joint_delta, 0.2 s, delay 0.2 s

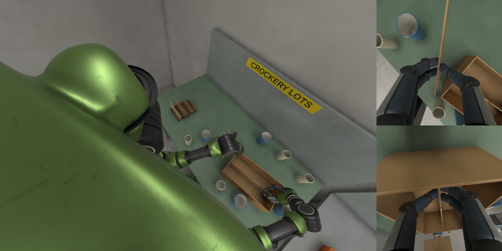R joints 25 -10 104 34 -72 155, 418 -267 76, -10 37 -92, -99 -8 8, 0, tips 0 -8 145, 12 7 146, -12 7 146. L joints -33 -11 125 -1 -77 150, 412 62 188, 20 27 -94, 56 -82 -11, 0, tips 0 7 144, 12 -7 146, -12 -7 146. Torso joints 793. Base. Camera 77 46 921, 33 34 -88, 72 -70 0

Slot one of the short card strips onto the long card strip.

R501499501501500500500t500508497i500491496m500492496 L316586414474496544500t500480488i500516492m500516491 B500500500
